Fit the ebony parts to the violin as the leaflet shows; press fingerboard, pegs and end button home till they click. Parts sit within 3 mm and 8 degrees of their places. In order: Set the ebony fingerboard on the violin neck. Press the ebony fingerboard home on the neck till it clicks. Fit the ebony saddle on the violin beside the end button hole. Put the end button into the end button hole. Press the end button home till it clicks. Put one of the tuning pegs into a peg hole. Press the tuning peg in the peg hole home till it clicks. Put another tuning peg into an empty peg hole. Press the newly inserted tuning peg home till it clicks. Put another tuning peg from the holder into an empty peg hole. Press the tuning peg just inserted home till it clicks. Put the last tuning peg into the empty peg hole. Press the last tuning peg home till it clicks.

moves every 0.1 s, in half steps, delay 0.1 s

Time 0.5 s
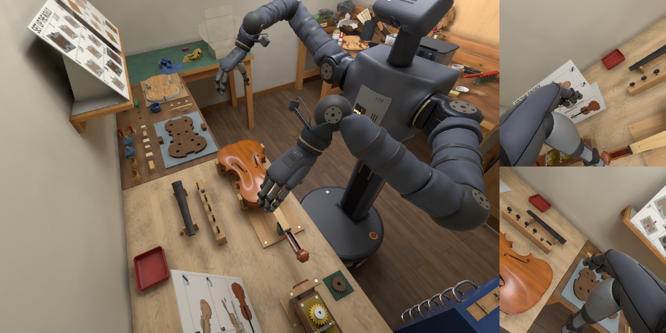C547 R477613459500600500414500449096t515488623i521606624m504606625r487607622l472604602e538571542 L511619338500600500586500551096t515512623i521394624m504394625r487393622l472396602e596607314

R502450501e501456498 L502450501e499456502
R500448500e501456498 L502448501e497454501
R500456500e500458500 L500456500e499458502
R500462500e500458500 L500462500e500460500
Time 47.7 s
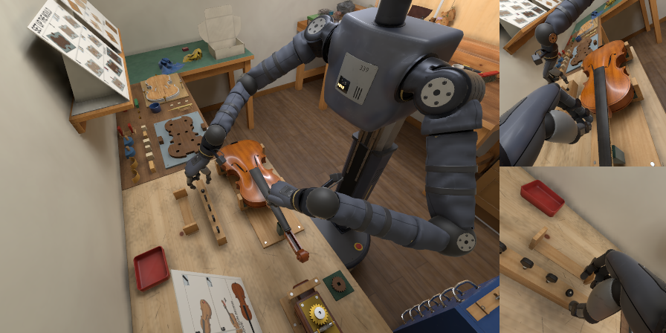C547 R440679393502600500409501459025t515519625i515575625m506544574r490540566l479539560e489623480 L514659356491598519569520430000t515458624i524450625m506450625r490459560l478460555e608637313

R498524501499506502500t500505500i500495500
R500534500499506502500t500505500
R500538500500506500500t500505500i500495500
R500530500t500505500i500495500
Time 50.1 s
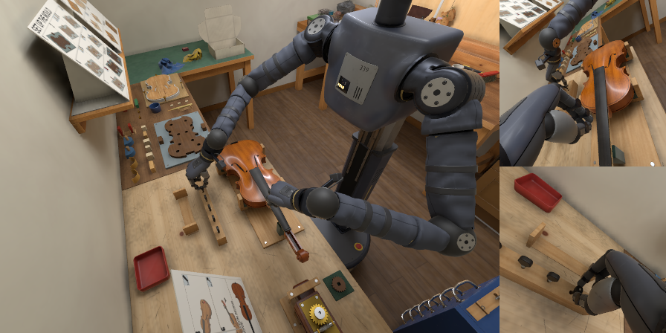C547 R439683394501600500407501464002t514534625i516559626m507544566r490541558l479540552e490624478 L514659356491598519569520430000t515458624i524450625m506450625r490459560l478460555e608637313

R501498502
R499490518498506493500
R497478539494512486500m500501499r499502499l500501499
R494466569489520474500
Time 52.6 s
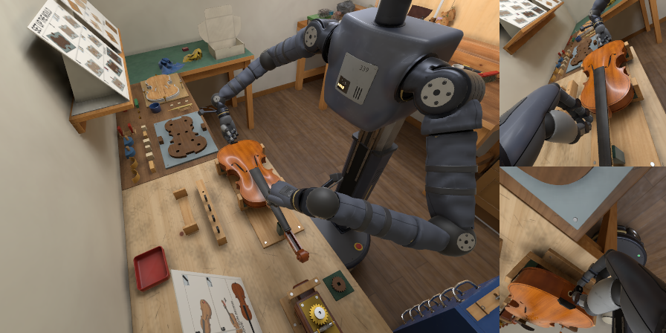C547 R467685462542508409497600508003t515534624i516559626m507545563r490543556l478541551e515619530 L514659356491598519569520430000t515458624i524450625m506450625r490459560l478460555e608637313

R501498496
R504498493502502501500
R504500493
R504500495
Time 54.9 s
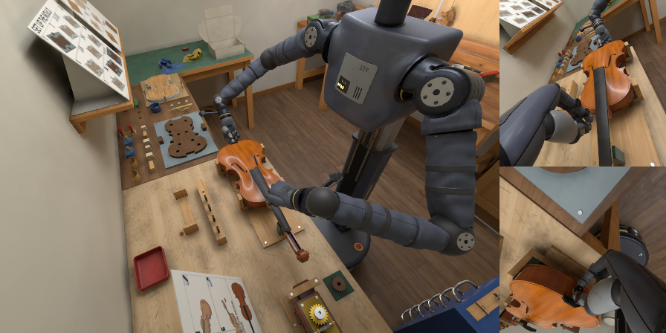C547 R468685458541509409496600509001t515536624i516559626m507545563r490543556l478541551e516619530 L514659356491598519569520430000t515458624i524450625m506450625r490459560l478460555e608637313

R501500498t500498500i500501500
R500500500t500497500i500502500
R499500504t500497499i500503499
R497500510t500496500i499505499m500500502r500499502l500499502
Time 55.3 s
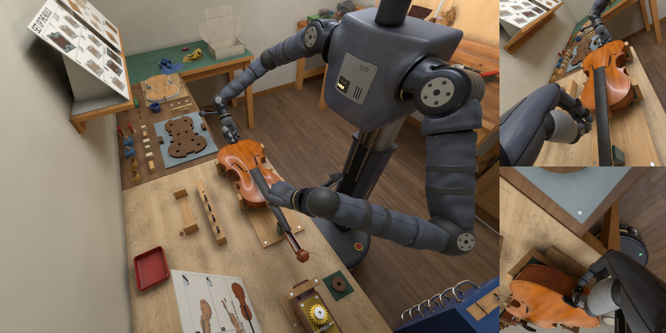C547 R468685458541509409497600509005t515532624i515561626m507545563r490543556l478541551e516619530 L514659356491598519569520430000t515458624i524450625m506450625r490459560l478460555e608637313

R494500513496500499500i499504499m500497504r500498504l500499504
R494500515490500497500t500498501m500500505r500499503l500499503
R497500512488500497500i500500501m500498505r500499506l501499505
R498500508489500495500i500499500m499500507l501499504
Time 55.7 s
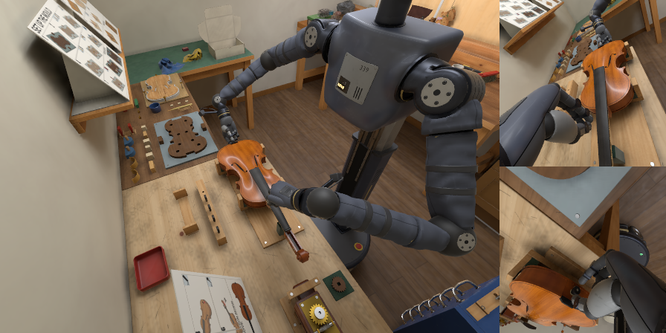C547 R467685461541506409497600505010t515529624i515565625m507543566r490541559l478540554e516620530 L514659356491598519569520430000t515458624i524450625m506450625r490459560l478460555e608637313

R499500504493500496500t500501500r500499505l501499504
R500498500m500501504r500500502
Rr500500502
Rm500500502r500500501
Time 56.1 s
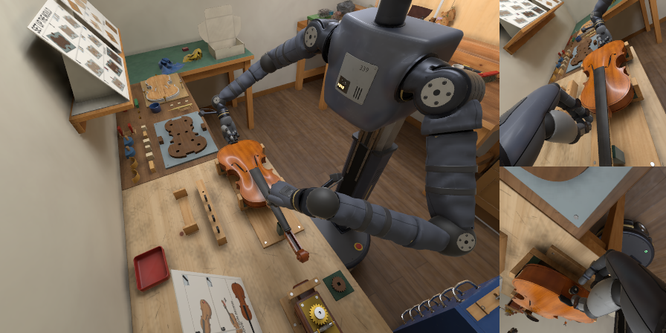C547 R467684462541500409500600499010t515529625i515565625m506543572r490540565l479539559e516621528 L514659356491598519569520430000t515458624i524450625m506450625r490459560l478460555e608637313

Rt500505500i500497500
Ri500496500
R501500498t500505500i500496500
Rt500505500i500495500
Rt500505500i500495500
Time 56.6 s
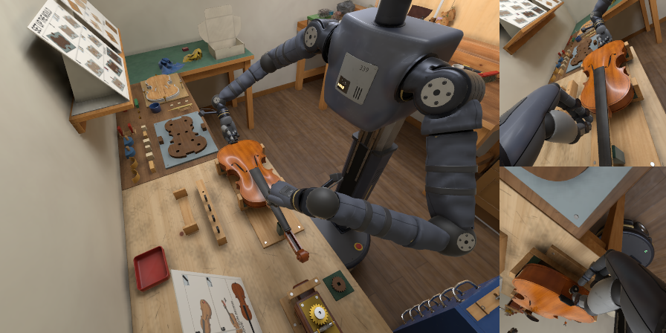C547 R467684462541500409500600500003t515534625i515561625m506543575r490540566l479539559e516621528 L514659356491598519569520430000t515458624i524450625m506450625r490459560l478460555e608637313

Rt500505500i500495500
Rt500505500i501495500
Rt500505500i501495500
Ri501495500
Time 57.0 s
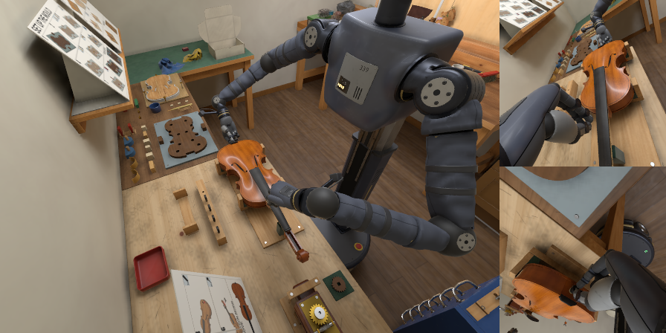C547 R467684461541500409500600500000t515539625i516556626m506543575r490540566l479539559e516621528 L514659356491598519569520430000t515458624i524450625m506450625r490459560l478460555e608637313

Rt501505498i501495498m500500499
R502500499t501511496i501490496m500500497r500500498l500501498
Rt501510497i501492497r500500497l501500497
R501500498t500506499i500495499m500500497l501500497
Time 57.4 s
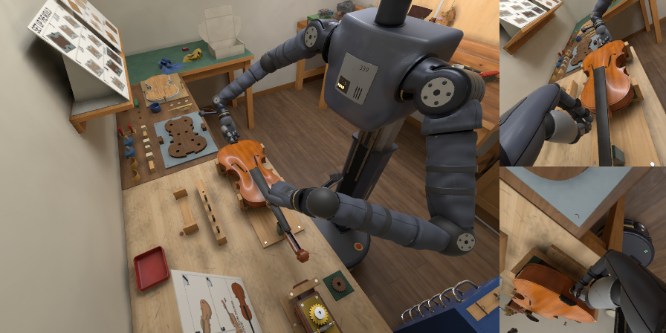C547 R467684461541500409500600500000t515542624i517553625m506543574r490540565l479539559e516621528 L514659356491598519569520430000t515458624i524450625m506450625r490459560l478460555e608637313

R501500498i501495499m500500497r500500497l500500498
Rt501505498i501495498m500500497l500501498
R503500497t501504498i501496499r500501498
R504500495m500501499r500501500
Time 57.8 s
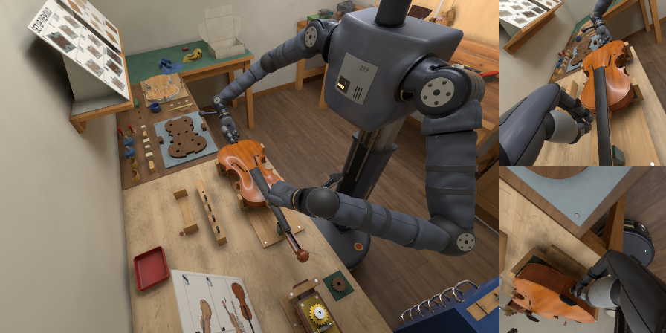C547 R467684461541500409500600500000t514542625i516553626m506543570r490540562l479539556e516621528 L514659356491598519569520430000t515458624i524450625m506450625r490459560l478460555e608637313

R505498491t501505498r500501500
R505498489i501496498
R506498485t501505498
R510496480
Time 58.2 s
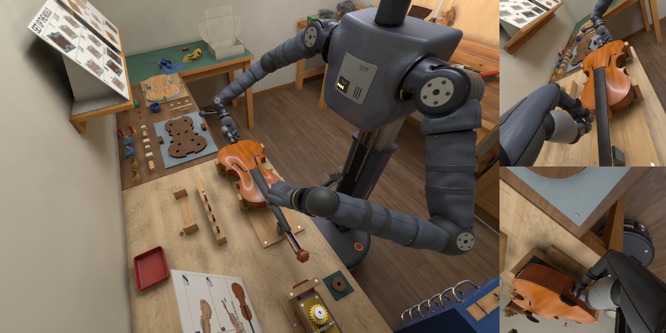C547 R467685461541500409500600500000t515542624i517553626m506544569r490541561l479540555e516621529 L514659356491598519569520430000t515458624i524450625m506450625r490459560l478460555e608637313

R512496474t500504498
R512496472
R512496474i500497499
R514494473r500500499
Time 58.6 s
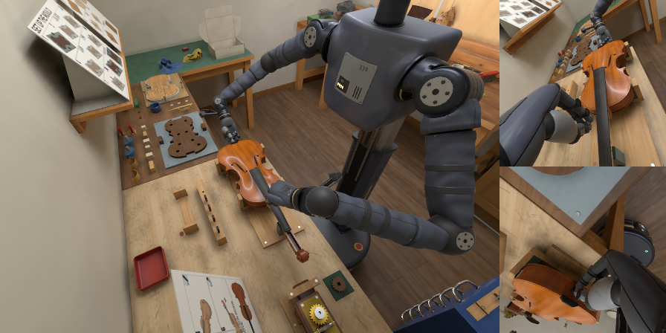C547 R468685460540501408500600501000t515541624i517552625m506544569r490541561l479540555e516621529 L514659356491598519569520430000t515458624i524450625m506450625r490459560l478460555e608637313

R513494470
hold
Rt501507498i501497499
Rt501512496i501492497m500500499
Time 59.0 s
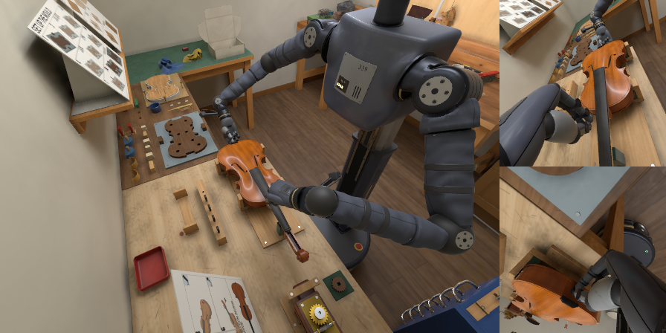C547 R468685460540501408499600501000t515541624i517551625m506544569r490541560l479540555e516621529 L514659357491598519569519430000t515458624i524450625m506450625r490459560l478460555e608637313

Rt502514496i502491497m500500497r500501498l500501498
R511492478i502490497r500501497
R508492486m500500497l500501498
R501494498m500500497r499501498l500501498e495496496
R493496510r499501498
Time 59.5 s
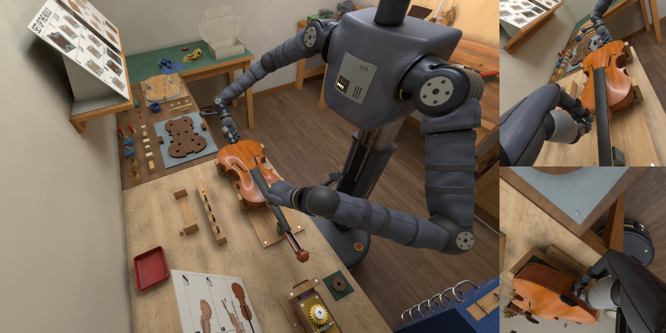C547 R468685460541501409500600501000t515543624i518552626m506544565r490542558l478541552e516621529 L514659356491598519569520430000t515458624i524450625m506450625r490459560l478460555e608637313

R488498519t502512496i501488495m500501498
R489500524i500488495
R493500517 L499498504
Rt502513496
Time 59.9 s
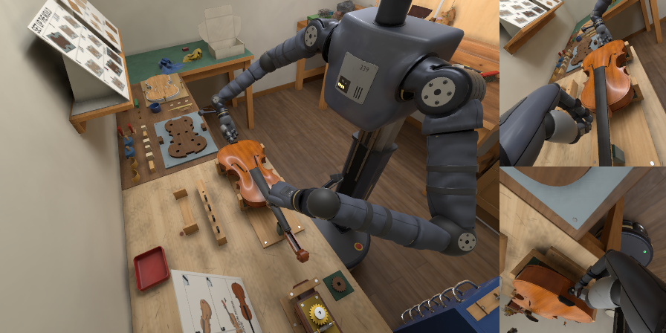C547 R466684464541500409500600500000t514542624i517552625m506545563r490543556l478542551e515621528 L514659356491598519569520430000t515458624i524450625m506450625r490459560l478460555e608636313

Rt502509497i502492497m500500499r500501498l500500499 L500500500
Rt501505498i501497499m500500501r501500500l501500500
Rt501504498m500499503r500499502l501499502 L501500498
R501500498m500499504r500499504
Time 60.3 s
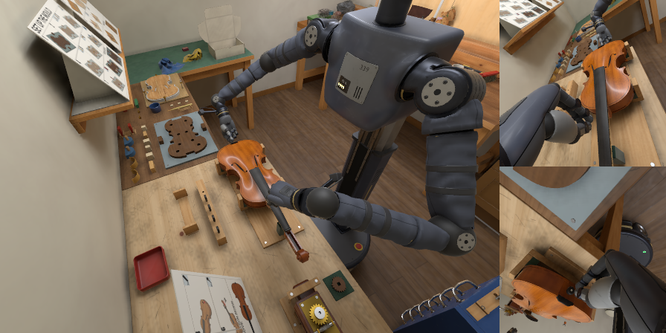C547 R466684464541500409500600500000t514542624i517553626m506545562r490543555l478542551e515620528 L514659356491598519569520430000t515458624i524450625m506450625r490459560l478460555e608637314

R500492500m500499503r500499503l500499503 L490502497499492498500t500499500i499500500m500499500r500500501l500500501
R500480500503498503500m500500502r500499502l500499502 L473506494499480498500t500507500i501492501m500491501r500500502l500500502
R499470502509494511500m500500502 L445510490497464495500t500516501i502484501m500482501r500499503l500500503e465520521
R500464506518488524500i501497499 L415516485495444490500t500518500i501482500m500481500r499499503e441530537
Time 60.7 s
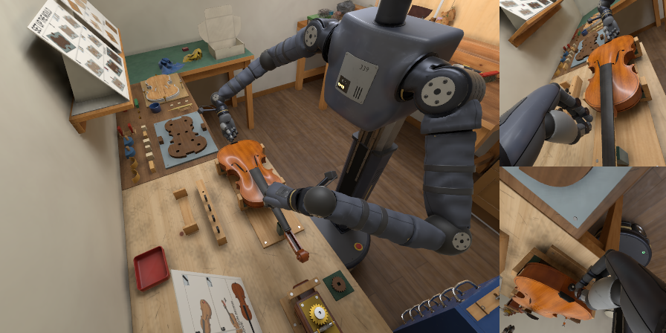C547 R466681464542502409498600502000t514542624i517553626m506544567r490541560l478540554e515619529 L510660355491598517576518438000t515461624i524446626m506445625r490459562l478460556e607637314

R499464510531482538500r500500501 L394520484493428488500i499486499r500500502
R499470512541476552500t501504499 L382522482493420488500r500500502l500500501
R502474513547472560500 L378524481491420489500r500501501
R505476512548470562500 L381524480491422489500i500499500r500501501
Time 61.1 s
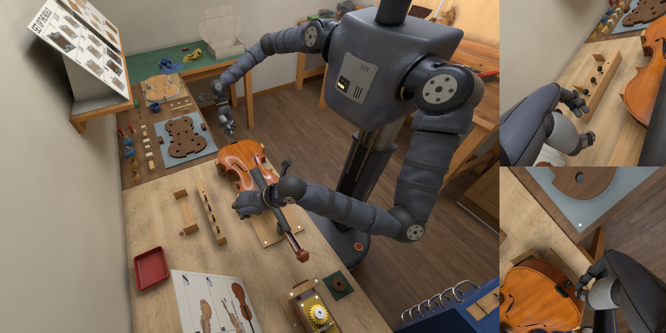C547 R466676467548540422464590525000t514542624i518553626m506544568r490541560l478540554e515605537 L486665351494599508599507486032t515477624i523430625m506429625r490458564l478460558e590643325

R505478510549470560500t501503498 L392526483493428490500r500501501l501500501e391492566
R505478510549470560500 L409530490494440492500e405476545
R507480510548470562500 L431528492493458496500l501501501e430474534
R510480509548468564500i500497499 L458522494494476498500
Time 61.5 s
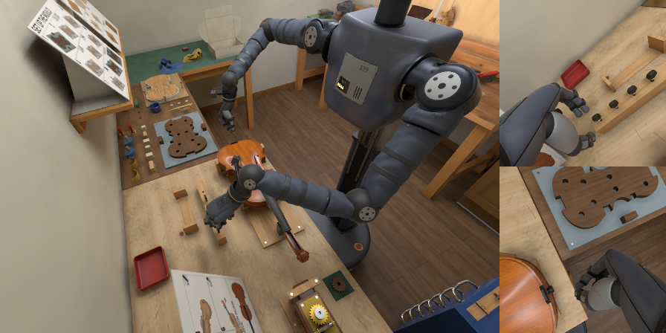C547 R467673471533584457423551539000t514542623i518553626m506544568r490541561l478540554e516591542 L464671348499600502594500534033t515477624i524429625m506429625r490459566l479460559e567642339

R510482507547470562500 L480514496498488499500
R508484509545472559500 L494506498
R507488506538478549500
R505494506527484535500
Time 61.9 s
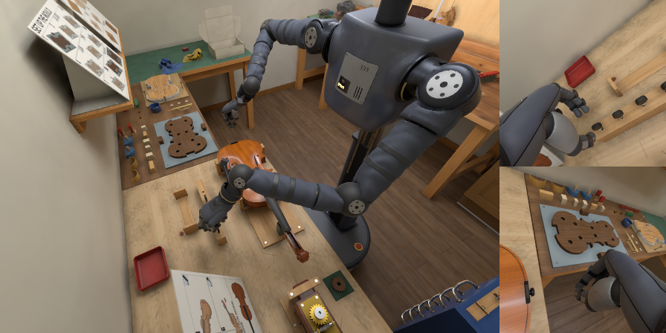C547 R468670474497600494404499528000t514541623i518553626m506544568r490541561l478540554e517592542 L460674348500600500591500541033t515477624i524429625m506429625r490459566l479461559e561639343

R503498505517490522500
hold
hold
hold
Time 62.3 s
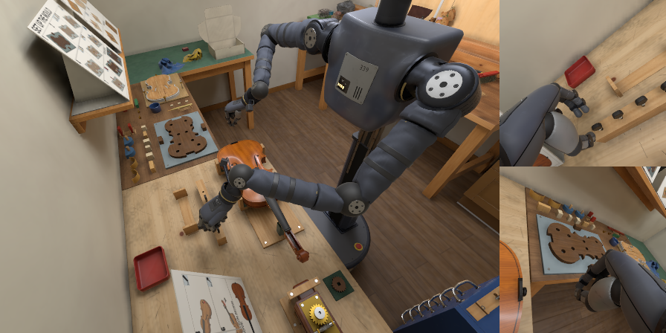C547 R468669475484599504404483522000t514541623i518553626m506544568r490541561l478540554e517597542 L460674348500600500591500541033t515477624i524429625m506429625r490459566l479461559e561639343

Rt501502500i500501500m500500501
Rt500490503i499514503m500499512
Rt499472504i500532503m499506534r500500502l501500501
Rt501459502i505546499m499542553r500499503l501499502
R500500500502500501500t501460498i506535497m500556544r500499505l501499504
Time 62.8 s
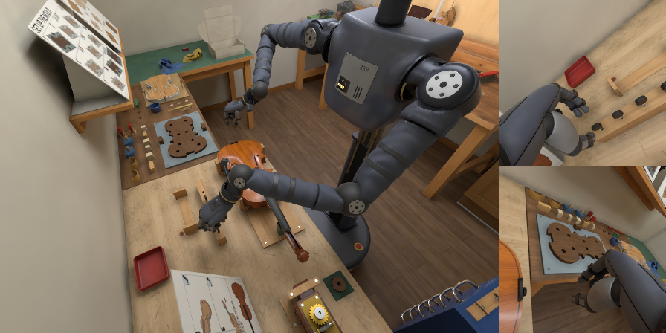C547 R468669475484599504404483522019t514525627i517574629m505544591r490541561l479540555e517597542 L460674348500600500591500541033t515477624i524429625m506429625r490459566l479461559e561639343

Rt501470495i503524495m501548522r500499503l500499504
Rt500482496i503511497m501525503r500500502l500500502
Ri502505498m501514500r500500501l500500501
Rt500497499l500500501
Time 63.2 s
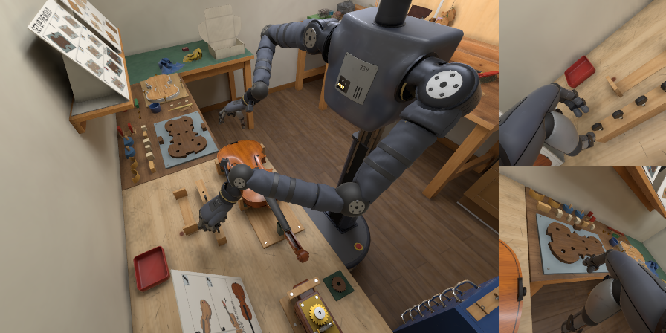C547 R468669475484599504404483522096t515490624i522605624m506597625r490540565l479539559e517597541 L460674348500600500591500541033t515477624i524429625m506429625r490459566l479461559e561639343

hold
hold
L499514502t500498500i500502500m500502500
Ri500504499 L499528502t500496500i500504500m500505500
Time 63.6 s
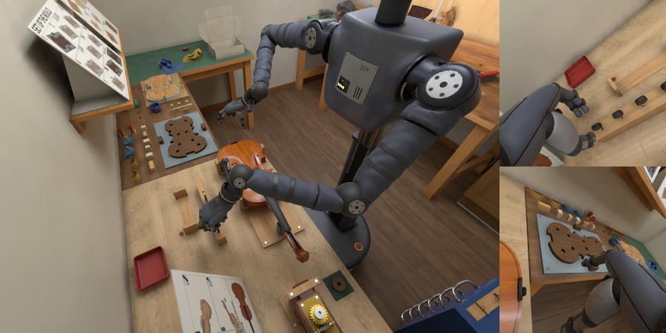C547 R468669475484599504404483522096t515487623i523602625m507606626r490540566l478539560e517597541 L460674348500600500591500541033t515477624i524429625m506429625r490459566l479461559e561639343

L500538500498502499500
L500540500t500496500i500504500m500505500
L500532500t500497500i500504500m500505500
L500520500t500497500i500504500m500505500
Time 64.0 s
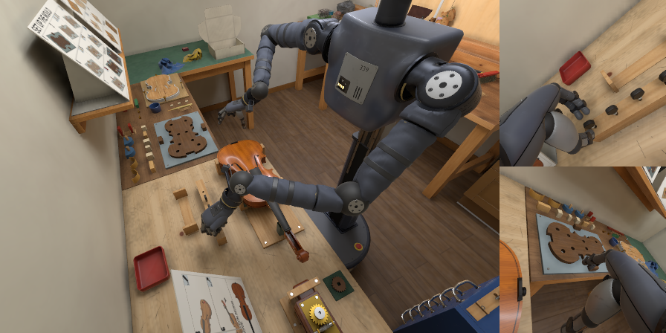C547 R468669475484599504404483522096t515487623i524606624m507606626r490540566l478539560e517597542 L460683348500600499591500540024t515473624i524434625m506435625r490459566l479461559e562641344

Lt500497500i500504500m500505500
Lt500497500i500504500m500505500
Lt500496500i500504500m500505500
Li500504500m500505500
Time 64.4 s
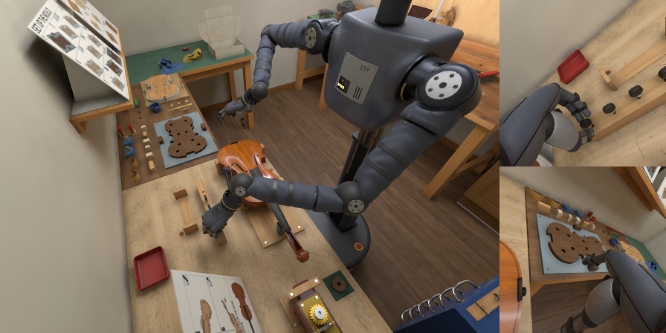C547 R468669475484599504404483522096t515487623i524606624m507606626r490540566l478539560e517597542 L460684348500600499591500540015t515469624i524439625m506441625r490459566l479461559e562641345

Lt500496500i500504500m500505500
Lt500496500i500505500m500505500
Lt500496500i500505500m500505500
Lt499500500i500502500m500501500
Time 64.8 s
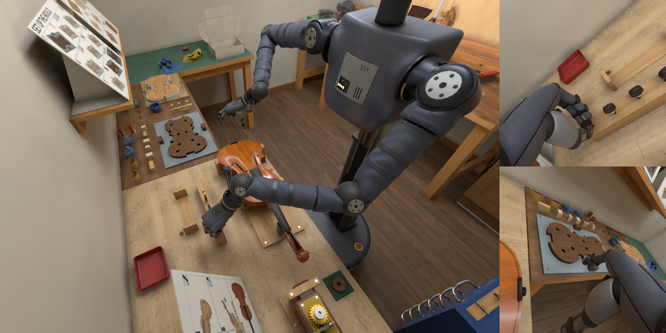C547 R468669475484599504404483522096t515487623i524606624m507606626r490540566l478539560e517597542 L460684348500600499591500540006t515466624i524443626m506446626r490459566l479461559e562641345

Lt500492497i499503498m500504497r500500499l500500499
Lt501483494i498507497m499507495r500500497l500500497
Lt503477491i498510496m499510494
L500496500r500500497
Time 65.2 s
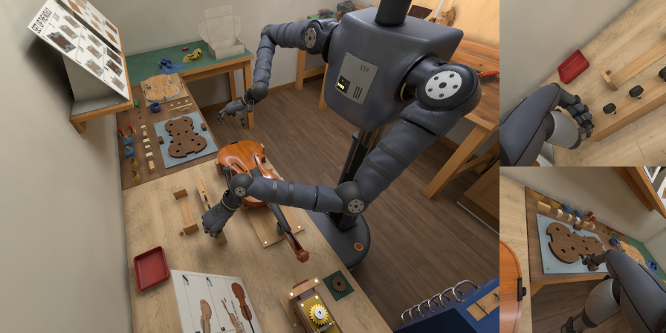C547 R468669475484599504404483522096t515487623i524606624m507606626r490540566l478539560e517597542 L460684348500600499591500540004t515464624i523444625m506447625r490460564l479461558e562641345

L500488500t502479492i498510496m500511495r500500497l501499498
L500476500l501499498
L502466501r500500497l501499498
L502468501i498510496m498511494r500500497l500500498
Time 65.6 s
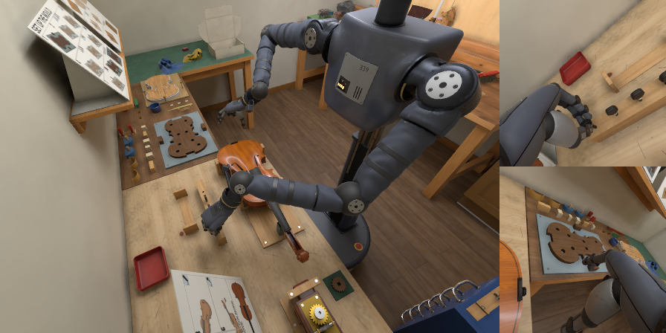C547 R468669475484599504404483522096t515487623i524606624m507606626r490540566l478539560e517597542 L460681348500600499591500541003t516464624i523445625m508447625r490460561l479460555e562641344

L500476500
L500486500m497512494r500499497l500500498
L500494500
hold
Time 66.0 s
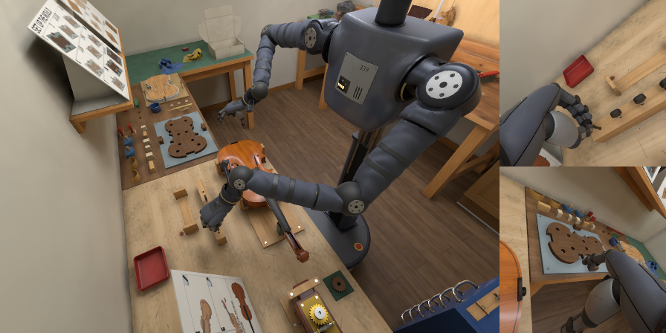C547 R468669475484599504404483522096t515487623i524606624m507606626r490540566l478539560e517597542 L460676348500600499591500540003t516464624i523445625m506447625r490459558l479460553e561640343

Lm500511494r499499499l500499499
hold
hold
Lr500499499l500499499
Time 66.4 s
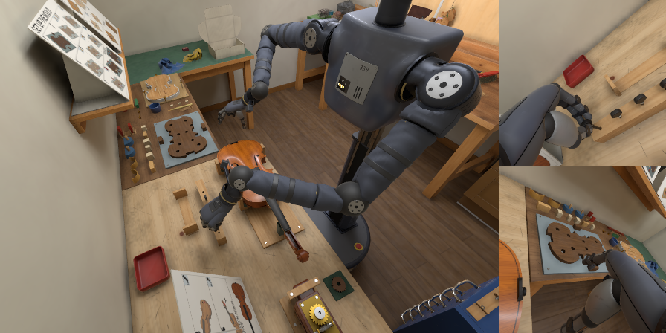C547 R468669475484599504404483522096t515487623i524606624m507606626r490540566l478539560e517597542 L460676348500600499591500541003t516464624i523445625m508447625r490458556l478459551e561640343

Rt500505501i500496501m500499499
Rt500516502i500487501m500490500 L504496499495506496500
Rt500517502i500486501m500488500 L511490497488516492500
Rt500514501i500488500m500487500 L524484497475530486500
Rt500511500i500489500m500488500 L538478497464542481500
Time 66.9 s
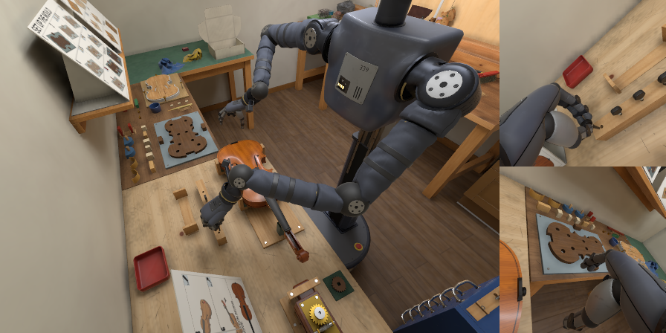C547 R468669475484599504404483522081t515500625i523594626m507598625r490540566l478539560e517597542 L461675347503600495594499535003t516464624i524445625m508447625r490457556l478458551e561639342

Rt500512500i500488500m500488500 L554476495457550477500
Rt500512500i500488500m500488500 L568478497453554474500
Rt500504500i500491500m500488500 L574480497452554473500e528484448
Rt500502500m500495500 L578482498450556473500
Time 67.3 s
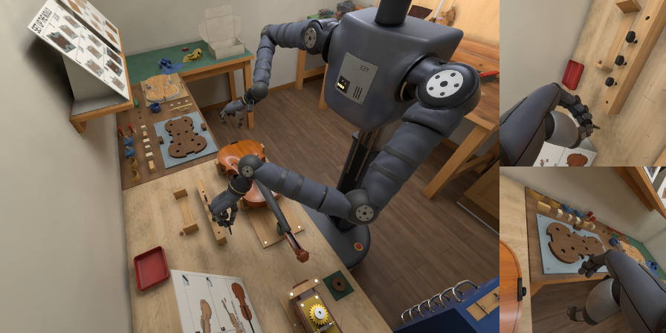C547 R468669475484599504404483522052t515514625i523580626m507583625r490540566l478539560e517597542 L473670345510591461599490501003t516464624i524445625m508447625r490457556l478458551e565637334

Rt500502500i500497500m500495500 L580484496450556471500
L582484497452554471500i498509496m497512493r500499500
Ri500498500 L582486497452556471500
Ri501500500 L583488495452556471500
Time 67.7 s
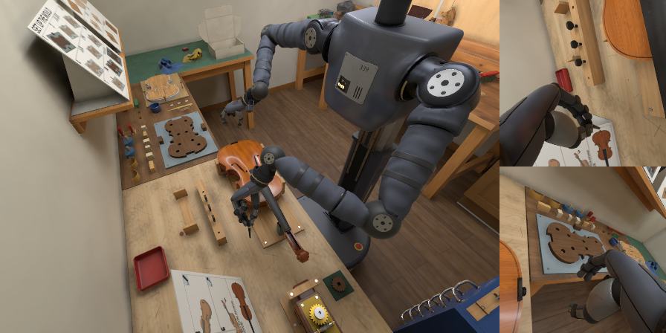C547 R468669475484599504404483522043t515517625i523575626m507576625r490540566l478539560e517597541 L490665343501568426588464469003t516464624i523445625m507447625r490457556l478458551e572633322

Rt500501500 L582494497450554473500m501511494
Ri500501500 L581502501450554473500
L580508503452556471500
L579512502452556471500
